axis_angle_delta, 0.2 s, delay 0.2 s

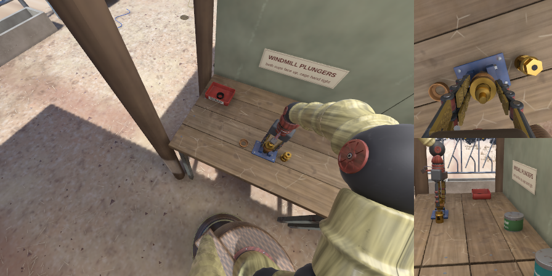R 496 304 961, -1 0 -100, 17 -99 0, 49. Base. Camera 19 245 1715, 30 36 -88, 76 -65 0

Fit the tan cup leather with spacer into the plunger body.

position: -0.1 0.0 -0.3; rotation: -0.42 -0.91 0.03 0.2; gripper: 6.4
